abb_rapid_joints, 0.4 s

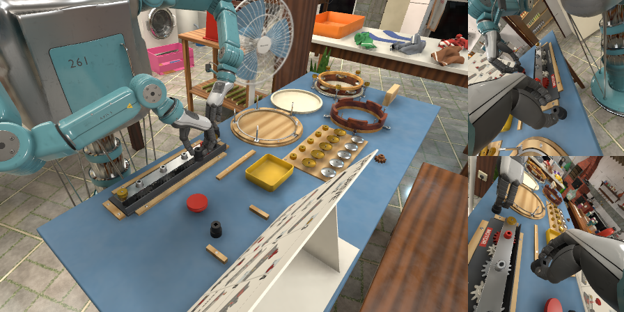R joints 51 11 -67 101 38 -71 17, 411 83 101, 0 0 -100, 52 85 0, 15, tips 15 31 124, 24 61 125, 6 61 125. L joints 21 84 -53 125 91 -33 -45, 295 280 61, 0 0 -100, -33 94 0, 30, tips 15 -24 124, 23 -69 125, 6 -69 126. Torso joints 355. Base. Camera 883 -347 560, -50 62 -60, 77 63 1
T_ROB_R: MoveAbsJ [51.3,10.8,-67.2,101.2,37.7,-71.3,16.5], vmax, fine, tool0;
T_ROB_R: g_MoveTo 15.2;
T_ROB_R: Set_thumb [15.3,30.6,123.9];
T_ROB_R: Set_index [23.9,60.6,125.2];
T_ROB_R: Set_middle [6.3,60.9,125.4];
T_ROB_L: MoveAbsJ [21.2,84.4,-53.1,125.1,90.6,-33.2,-45.5], vmax, fine, tool0;
T_ROB_L: g_MoveTo 29.6;
T_ROB_L: Set_thumb [15.2,-24.3,124.4];
T_ROB_L: Set_index [23.5,-69.1,125.0];
T_ROB_L: Set_middle [5.9,-68.7,125.7];
Set_torso [355.2];
Set_base [0.0,0.0,0.0];

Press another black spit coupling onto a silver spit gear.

T_ROB_R: MoveAbsJ [50.9,12.7,-70.3,107.9,45.7,-71.1,6.6], vmax, fine, tool0;
T_ROB_R: g_MoveTo 0.3;
T_ROB_R: Set_thumb [17.0,44.2,119.6];
T_ROB_R: Set_index [22.6,53.5,123.1];
T_ROB_R: Set_middle [6.0,53.8,122.6];
T_ROB_L: g_MoveTo 29.7;
T_ROB_L: Set_thumb [15.5,-23.8,124.4];
T_ROB_L: Set_index [23.9,-68.6,125.1];
T_ROB_L: Set_middle [5.9,-68.7,125.8];
